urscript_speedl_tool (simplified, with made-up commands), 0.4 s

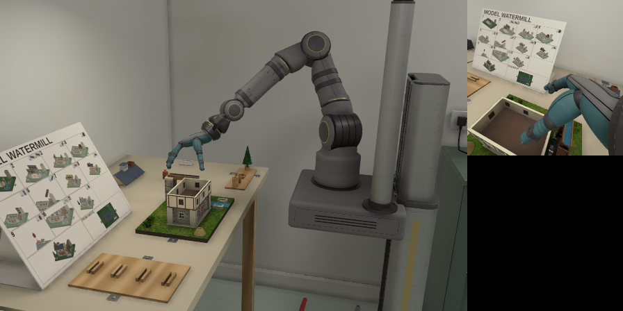R -135 418 1227, -14 81 -57, -97 1 25, 81, tips 13 -11 103, 20 87 105, 6 90 105. Base. Camera 566, 0 30 95, 100 -1 0

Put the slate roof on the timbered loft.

speedl(in_tool([0.001, -0.004, -0.002, 0.00, 0.00, 0.00]), a=5)
rq_move(0)
set_thumb([0.000, 0.000, 0.000])
set_index([0.000, 0.000, 0.000])
set_middle([0.000, 0.000, 0.000])
set_base([0.062, 0.002, 0.000])
